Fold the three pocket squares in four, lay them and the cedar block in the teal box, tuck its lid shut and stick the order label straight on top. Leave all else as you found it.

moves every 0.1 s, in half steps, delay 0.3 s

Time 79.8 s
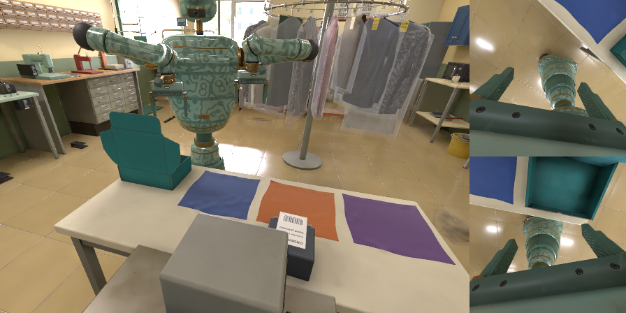C528 R436571468501600500401501486110e366502479 L516561485499600500401499487110e581509519

hold
L499500502
L495500502501498503500
L488502504504498506500
R499498502 L480506507505496509500e499498497
L472508511507494514500e497496497
L464508516510490517500e499498497
L456508519513488522500e499504497
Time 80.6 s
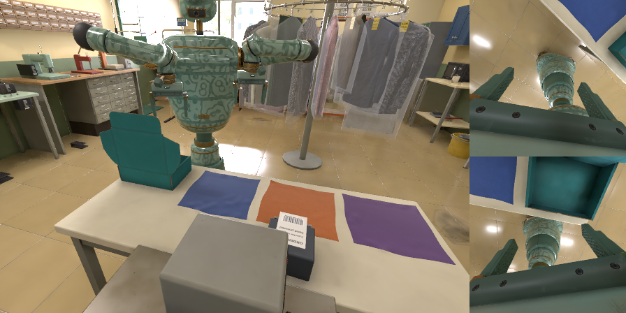C528 R436571468501600500401501486110e366502479 L514562485495600502401496485110e581510519

L447504520516484526500e496502494
L437504523521478530500e498502495
L430498524526474532500e495504491
L425492522529468535500e496500494
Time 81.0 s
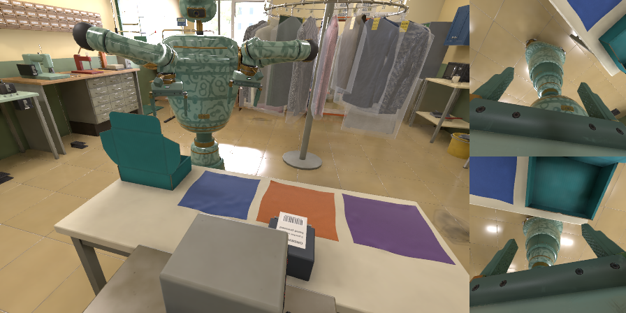C528 R436571468501600500401501486110e366502479 L505564489480597510405483475110e580510518

L419486520535460537500e493504491
L416478512540454540500e493506491
L416470501545448539500e495510491
L416462488551440540500e496502494
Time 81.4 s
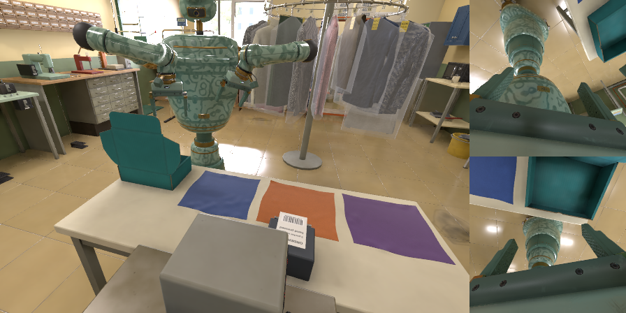C528 R436571468501600500401501486110e366502479 L486562494449583524423469444110e579510516

L420462473558432538500e495506491
L430462453563426536500e495508491
L443468432568422534500e495506491
L460476411572416531500e493504491
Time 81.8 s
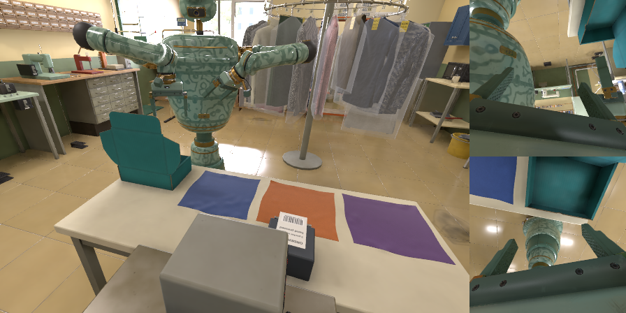C528 R436571468501600500401501486110e366502479 L471555492422559522459480411110e577510514

L480496398576412526500e495506491
L504518387577408522500e493508491
L525532383575406521500
L543536386571406522500
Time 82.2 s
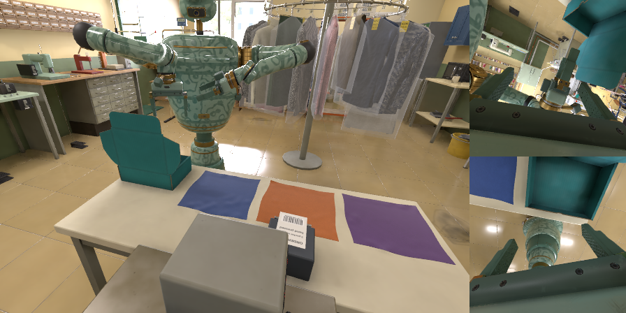C528 R436571468501600500401501486110e366502479 L462552471407534488525536410110e575511511

L557530394563410521500e501514498
L569530407557412520500
L580540424555416518500e504522501
L586550446557420514500e504518501
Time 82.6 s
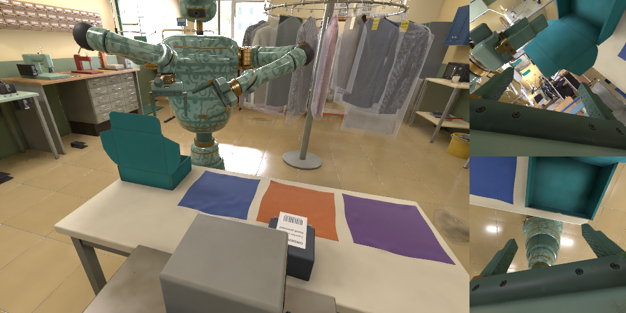C528 R436571468501600500401501486110e366502479 L470558449420536451557573461110e574513510

L587562470558426510500e507522505
L585568493557430508500e505524504
L578568514557436503500e502518501
L573568533556442501500e500514500
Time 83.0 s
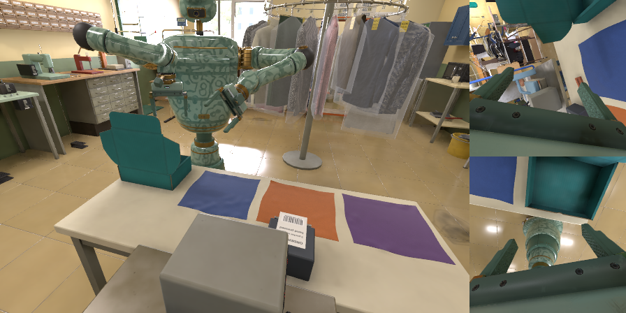C528 R436571468501600500401501486110e366502479 L487569437451555432551581529110e575518510

L564562545553450497500e503518503
L558554555552456495500e501516503
L549546562550462494500e500510500
L539538565545466494500e500512500
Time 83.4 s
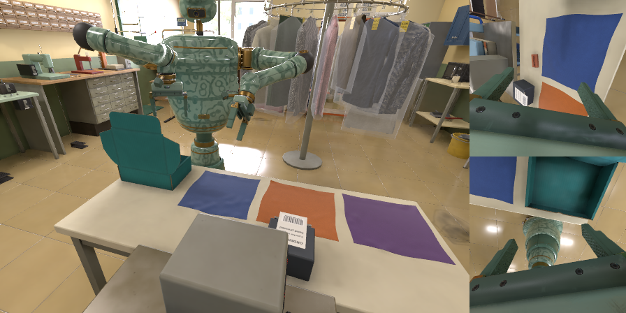C528 R436571468501600500401501486110e366502479 L504584444480583448525556579110e576522511

L531528564543472494500e500514500
L527520562539478494500e501512503
L521514556535482494500e503510503
L517510550528486494500e500506500
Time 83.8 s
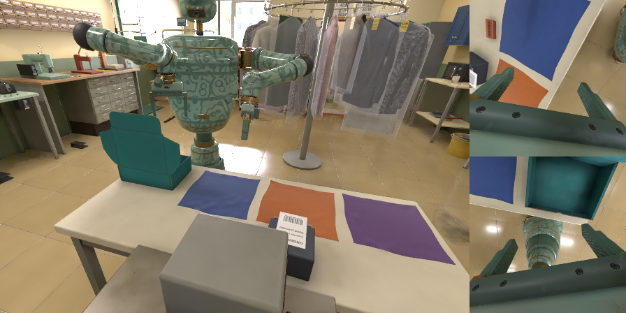C528 R436571468501600500401501486110e366502479 L512591456493596471507529595110e576525511

L514506542524490494500e500504500
L510502534519494497500e498502499
L507502526516494498500e500504500
L504500517512496498500e500504500
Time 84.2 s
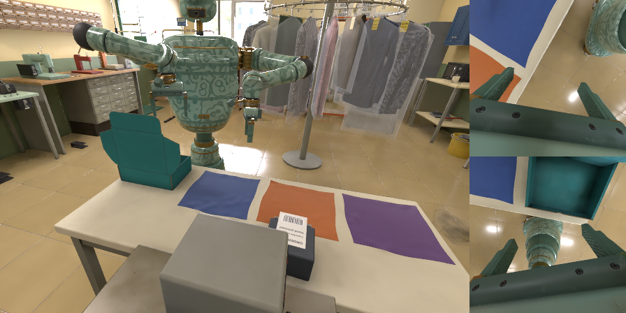C528 R436571468501600500401501486110e366502479 L516594467499600492498508600110e576526512

L502500507
L500500504
hold
hold
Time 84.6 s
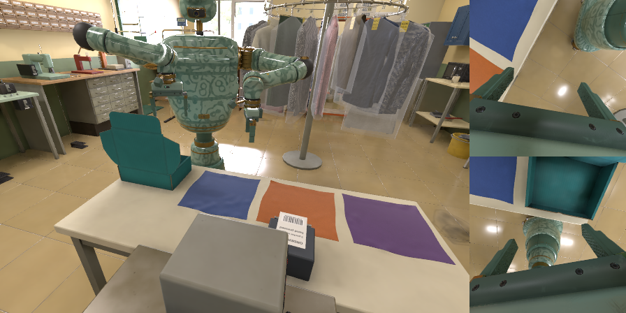C528 R436571468501600500401501486110e366502479 L517594471500600500495500600110e576527512

L500498500
hold
hold
hold
L499498502
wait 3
R501500503
R506500507503502497500
